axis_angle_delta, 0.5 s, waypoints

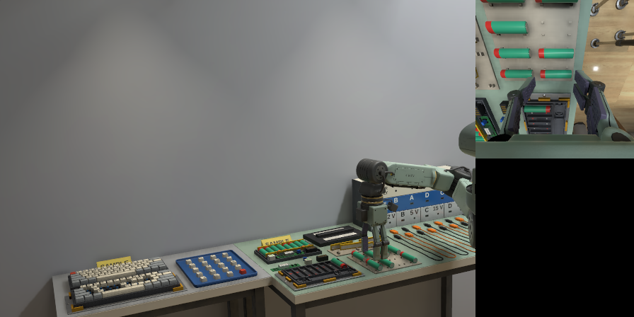R 551 95 858, 1 0 -100, -97 26 -1, 69. Camera -548 1328 1453, 81 -56 -18, -58 -82 -6

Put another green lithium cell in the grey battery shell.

position: -0.3 -0.3 -0.7; rotation: -0.48 0.87 0.07 0.4
